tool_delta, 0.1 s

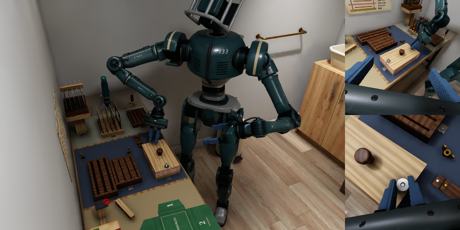R -106 907 1143, -17 88 -45, -94 -1 35, 22. L 157 716 941, -82 42 38, 44 5 89, 110. Base. Camera 980, 0 55 84, 100 1 0

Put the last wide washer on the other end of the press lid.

R498500504500500500478 L500500500 B500500500
